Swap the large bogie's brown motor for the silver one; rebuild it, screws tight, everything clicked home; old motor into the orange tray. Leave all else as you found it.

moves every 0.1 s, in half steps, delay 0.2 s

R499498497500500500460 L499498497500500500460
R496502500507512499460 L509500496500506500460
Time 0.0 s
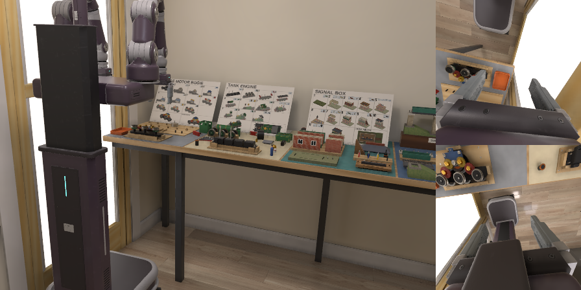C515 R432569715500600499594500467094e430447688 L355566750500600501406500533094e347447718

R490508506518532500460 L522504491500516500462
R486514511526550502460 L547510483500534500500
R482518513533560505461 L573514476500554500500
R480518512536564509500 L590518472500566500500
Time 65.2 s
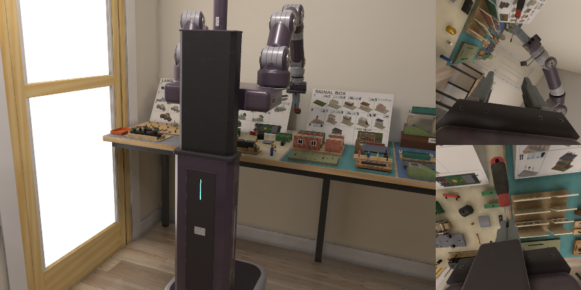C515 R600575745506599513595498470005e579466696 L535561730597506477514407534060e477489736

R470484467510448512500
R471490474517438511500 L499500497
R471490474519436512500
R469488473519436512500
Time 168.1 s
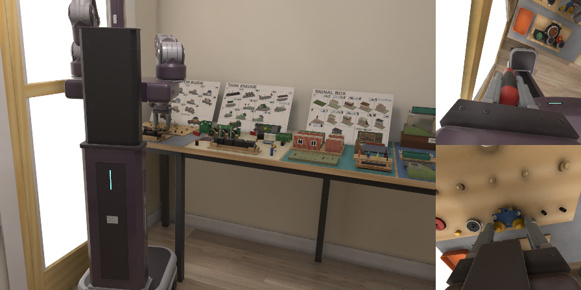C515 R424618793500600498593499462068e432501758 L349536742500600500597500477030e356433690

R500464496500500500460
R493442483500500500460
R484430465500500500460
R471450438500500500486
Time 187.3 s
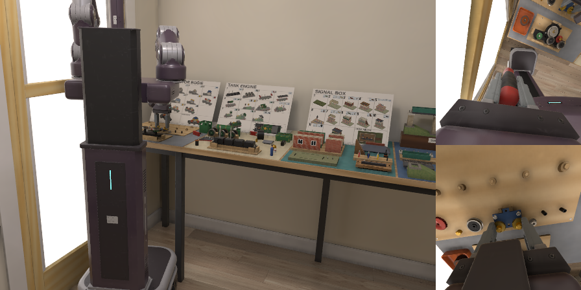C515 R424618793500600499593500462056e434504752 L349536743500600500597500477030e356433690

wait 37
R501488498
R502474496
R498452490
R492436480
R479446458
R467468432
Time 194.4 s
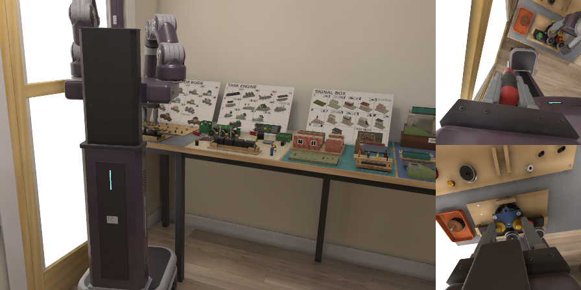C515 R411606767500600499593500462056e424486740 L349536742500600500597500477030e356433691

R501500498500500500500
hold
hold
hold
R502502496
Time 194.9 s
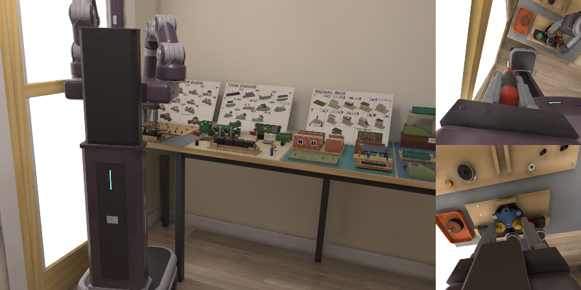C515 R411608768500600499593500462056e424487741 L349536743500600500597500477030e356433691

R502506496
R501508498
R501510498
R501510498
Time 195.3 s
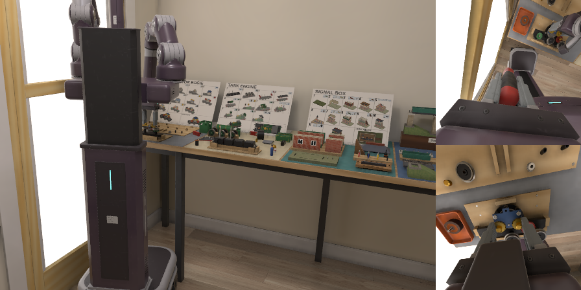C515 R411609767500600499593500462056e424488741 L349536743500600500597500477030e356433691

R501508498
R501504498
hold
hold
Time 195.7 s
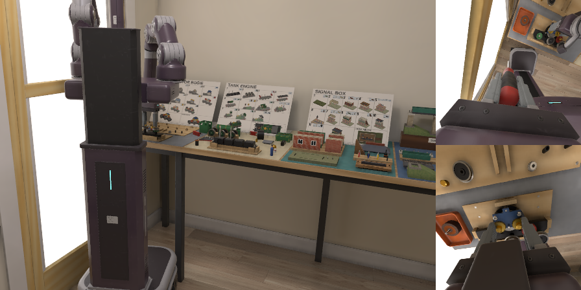C515 R411611767500600499593500462056e423490742 L349536743500600500597500477030e356433691

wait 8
R501500498500500500514
hold
hold
hold
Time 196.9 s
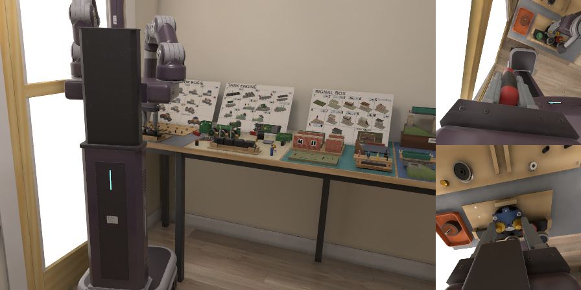C515 R411611767500600499593500462061e423490742 L349536742500600500597500477030e356433691

R501496498
R502486496 L512504504500506500500
R504472497500498500524 L526512511500514500500
R513460497502486501500 L550522525500524500500
R526454493505470503500 L571534536501534498500
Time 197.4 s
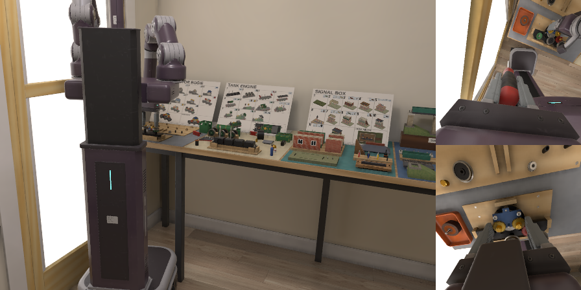C515 R411610767500600499593500462070e423489741 L350536743500600500597500476030e356433691

R542462488511448505500 L585542545501540498500
R557478484515428505500 L590544548501538498500
R564490483517420506500 L589542545501534498500
R564492483517420506500 L586542543502530496500
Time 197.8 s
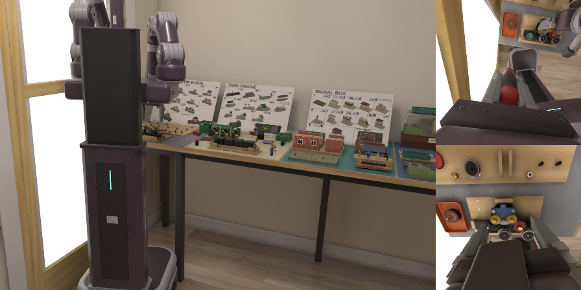C515 R416602766497600503599503483094e428480738 L363543750499600499589500455030e358434704

R564490480517420506500 L584542542502526496500
R566490475518416505500 L585542545502524496500
R567492473518414505500e559512445 L588544547501522498500
R566492475517414506500 L589546549503522499500
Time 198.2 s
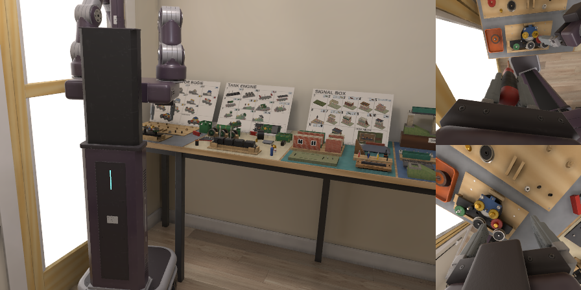C515 R429600764487599511591508540094e442480727 L381552760499600499577500436030e367440721

R556494479513426505500 L585548549503518499500
R543494481510442503500e535494506 L580550545502516496500e533528528
R525496486506464501500e523488521 L560548532502512496500e542550541
R509500491503484499500 L529544517e529536532
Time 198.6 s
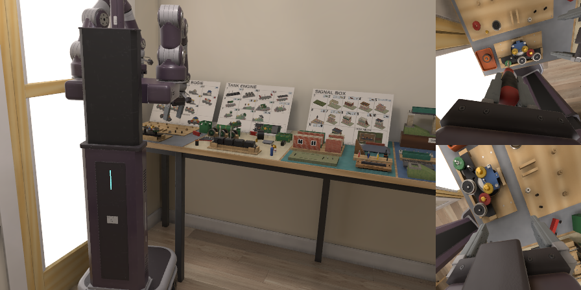C515 R442598759474596513552503585094e454483716 L399562771499600499567500425030e379451733

R498500495 L507530504
hold
hold
hold
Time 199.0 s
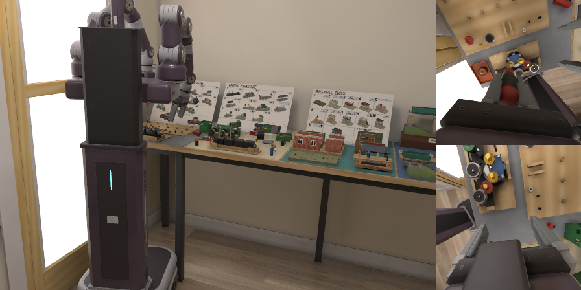C515 R446598758471595511538500593094e457481718 L408572776500600499563500422030e386459740

hold
hold
hold
R497498501 L496498500
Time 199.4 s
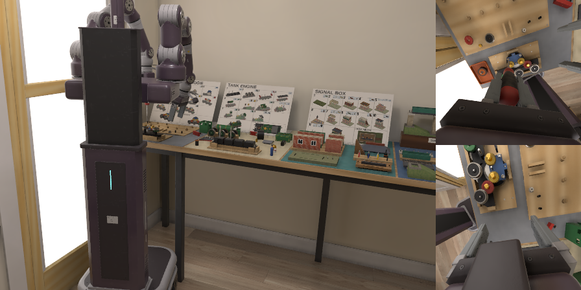C515 R446598758472595511538500593094e457481719 L407572775500600500563500422030e386459740

hold
hold
hold
L503506499
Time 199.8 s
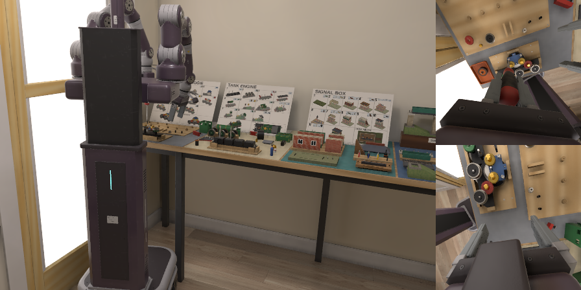C515 R445598758472595511538500593094e456481719 L407572776500600500563500422030e385459740

L504514500
L503518499
L501516498500508500500
L498510499500548500500
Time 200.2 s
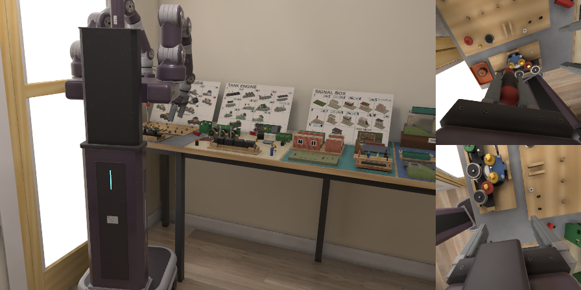C515 R445598758472595511538500593094e456481719 L408574776500600500563500422030e386460741

L497506501499592497500
L497506501499614497500
L499506502498620499500
L500506500500620500500
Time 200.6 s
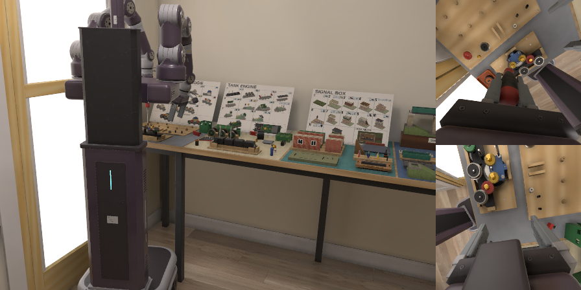C515 R445598758472595511538500593094e456481719 L408575776500600500523500403030e387461742

L500506500501620498500
L498506499499620497500
L498506499499620497500
L500506500498620499500
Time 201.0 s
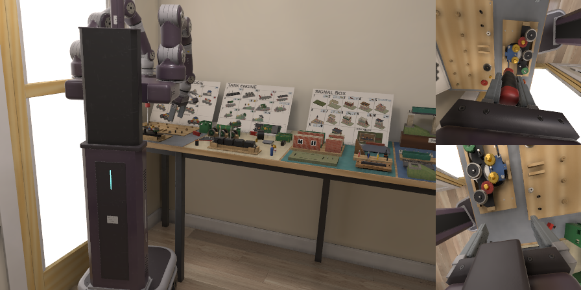C515 R445598758472595511538500593094e456481719 L408575777499600500441500420030e387462742

L500506500500620500500
L499506497500620500500
L499506497501620498500
L499506497501620498500
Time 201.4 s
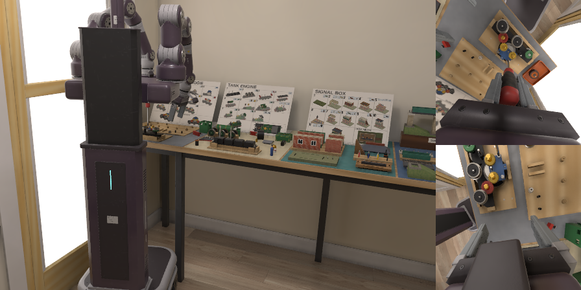C515 R445598758472595511538500593094e456481719 L408575777500600500400500493030e387462742

L498506499500620500500
L498506499500620500500
L499506497500620500500
L499506497503620499500
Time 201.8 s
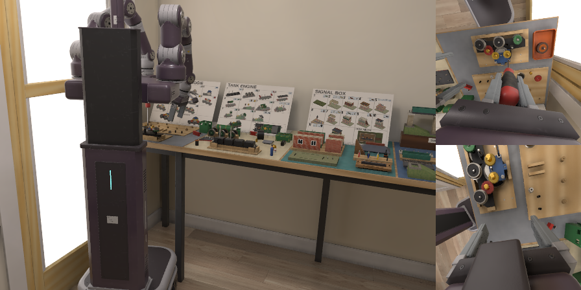C515 R445598758472595511538500593094e456481719 L409575777500600500431500572030e387462742

L499506497503620499500
L497504496501620498500
L496506498501620498500
L496506498501620498500
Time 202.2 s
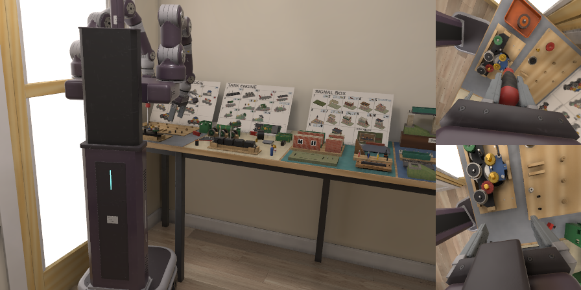C515 R445598758472595511538500593094e456481719 L409575776500600499510501599030e387462741

L497504496503620499500
L496506498503620499500
L496506498501622498500
L496506500501622498500
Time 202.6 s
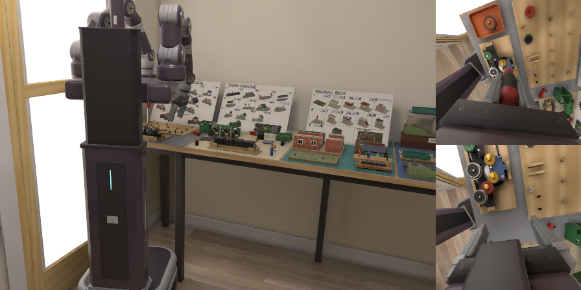C515 R445598758472595511538500593094e456481719 L409575776500600499583500556030e387462741

L498504499502610496500
L498496499501562498500
L500488500503504499500
R499498497 L500486500503444499500
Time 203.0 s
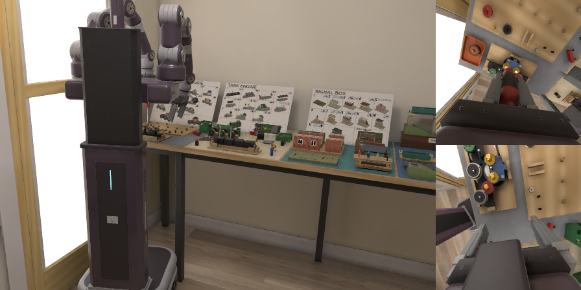C515 R445598758472595511538500593094e456481719 L408575776500600499598500480030e387462741

L501492498503404499500
L499498497500386500500
L498498499499382502500
L500498500499382502500
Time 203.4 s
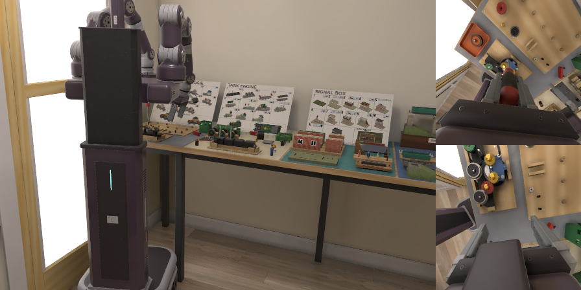C515 R445598758472595511538500593094e456481719 L409574776501600500597499526030e386461740

L500498500502384501500
L500498500502382501500
L498498499500382500500
L498498499500382500500
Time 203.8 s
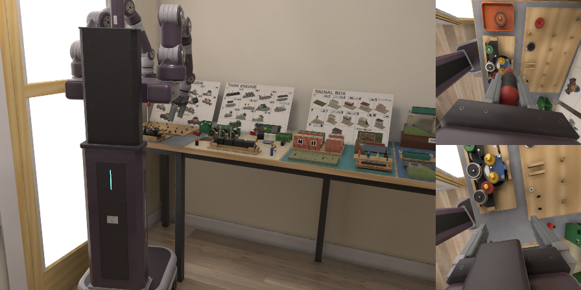C515 R445598758472595511538501593094e456481719 L409574777500600500544499590030e386461740

L497498501499382502500
L497498501499382502500
L498498499502382501500
L496498498502382501500
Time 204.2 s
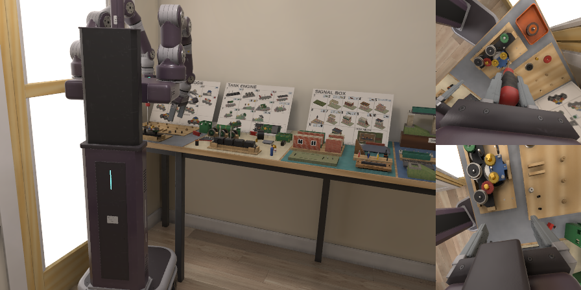C515 R445598758472595511538500593094e456481719 L409574777500600500460500591030e386461740

L496498498502382501500
L496498498500382500500
L497498496500382500500
L497498496500382500500
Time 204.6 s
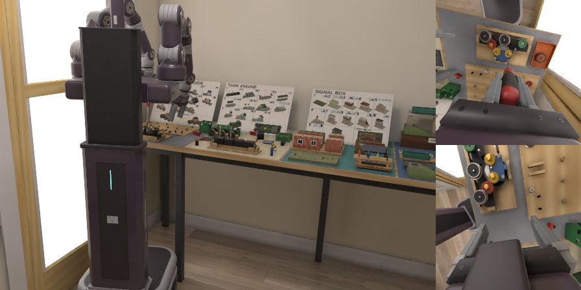C515 R445598758472595511538500593094e456481719 L408574777499600500404499528030e386461740

L497498496502382501500
L497498496502382501500
L497498496502382501500
L499498497500382500500
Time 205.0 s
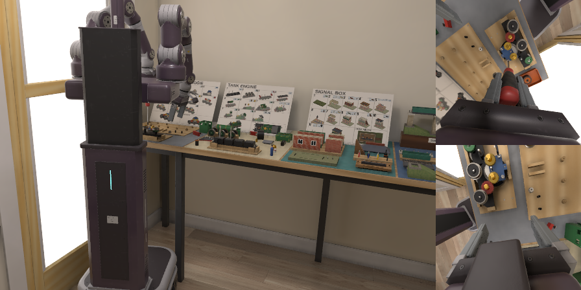C515 R445598758472595511538500593094e456481719 L408574777500600500416500445030e386461740

L499498497500390500500
L499498497500430500500
L499498497502474501500
hold
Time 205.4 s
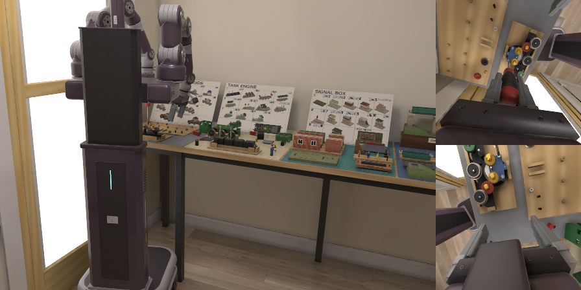C515 R445598758472595511538500593094e456481719 L408574777500600499481499402030e386461740

L499498497500500500500
hold
hold
L496500498
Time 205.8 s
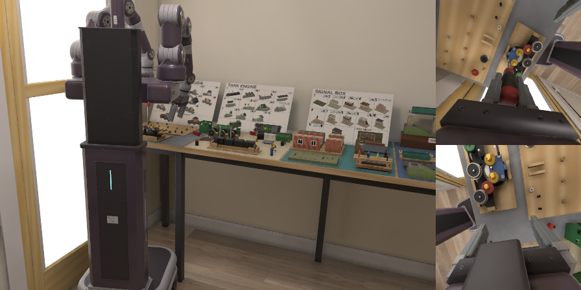C515 R445598758472595511538500593094e456481719 L408574776500600500486500401030e386461740

L494502499
L496508500
L498512499500506500500
L501508498500548500500
L500504500500594500500
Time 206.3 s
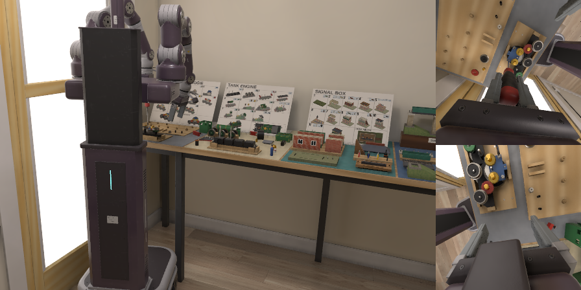C515 R445598758472595511538500593094e456481719 L407575777500600500486500401030e386462741

L500506500501616498500
L500506500499620497500
L501506498500622500500
L501506498500622500500
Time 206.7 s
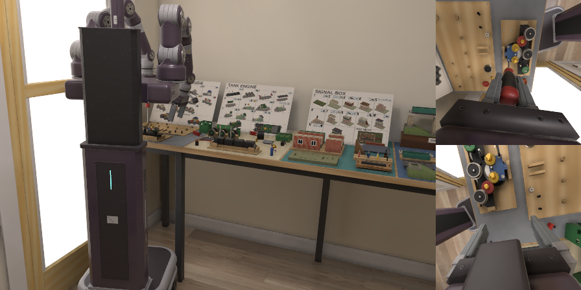C515 R445598758472595511538500593094e456481719 L408575777500600500436500423030e386463741

L501506498500622500500
L501506498498622499500
L499506497500622500500
L499506497501622498500
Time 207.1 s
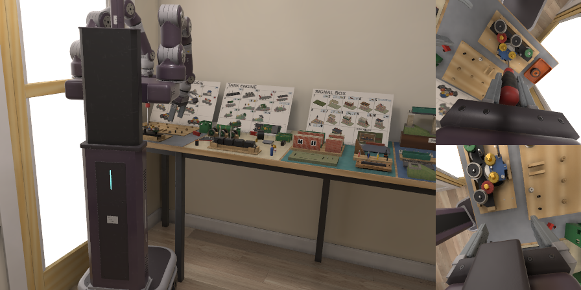C515 R445598758472595511538500593094e456481719 L408575777500600500400500500030e387463741

L499504497501622498500
L499504497500622500500
L499506497500622500500
L499506497501622498500
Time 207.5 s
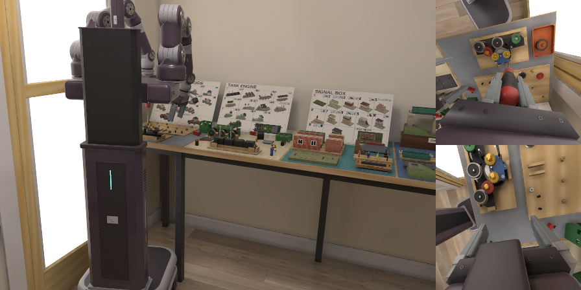C515 R445598758472595511538500593094e456481719 L409575777500600500437500577030e386463741

L497504496503622499500
L497504496503622499500
L498506499503622499500
L498506499501622498500
